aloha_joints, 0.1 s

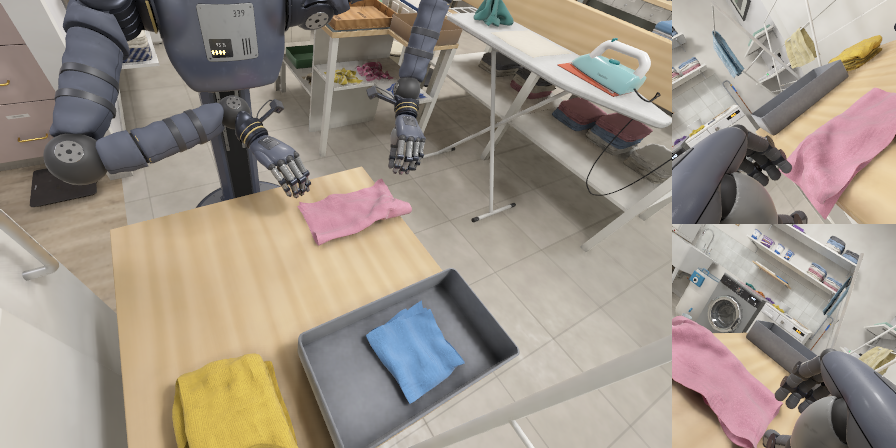R joints 57 26 -94 129 -13 -83 87, 444 46 870, 48 25 -84, 80 27 54, 30, tips 15 24 124, 21 69 125, 4 69 125, -12 70 122, -28 72 109. L joints -37 126 -22 124 105 44 -2, 447 324 860, 38 -29 -88, -83 32 -46, 40, tips 15 -19 125, 21 -74 125, 4 -75 125, -12 -75 122, -27 -77 110. Torso joints 628. Base. Camera 926 -160 1389, -52 36 -77, 44 89 12
[-0.639, 2.203, -0.383, 2.167, 1.827, 0.766, -0.032, 0.42, 0.015, -0.019, 0.125, 0.021, -0.074, 0.125, 0.004, -0.075, 0.125, -0.012, -0.075, 0.122, -0.027, -0.077, 0.110, 1.002, 0.449, -1.640, 2.257, -0.224, -1.443, 1.511, 0.31, 0.015, 0.024, 0.124, 0.021, 0.069, 0.125, 0.004, 0.069, 0.125, -0.012, 0.070, 0.122, -0.028, 0.072, 0.109, 0.628, 0.000, 0.000, 0.000]

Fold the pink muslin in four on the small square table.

[-0.624, 2.232, -0.415, 2.042, 1.515, 0.788, 0.228, 0.42, 0.015, -0.019, 0.125, 0.021, -0.074, 0.125, 0.004, -0.075, 0.125, -0.012, -0.075, 0.122, -0.027, -0.077, 0.110, 1.030, 0.470, -1.664, 2.249, -0.271, -1.357, 1.493, 0.31, 0.015, 0.024, 0.124, 0.021, 0.069, 0.125, 0.004, 0.069, 0.125, -0.012, 0.070, 0.122, -0.027, 0.072, 0.109, 0.627, 0.000, 0.000, 0.000]
